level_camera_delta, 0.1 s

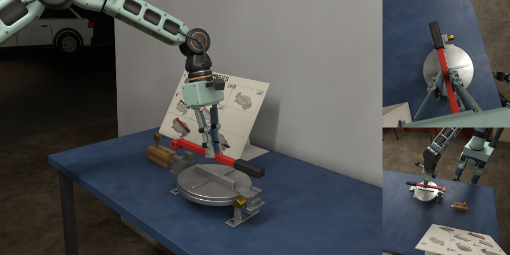R 70 360 900, 21 95 -21, -71 0 -70, 17. Base. Camera 1363, 1 32 95, 100 -3 0

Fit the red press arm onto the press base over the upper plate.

R503501495501500498483
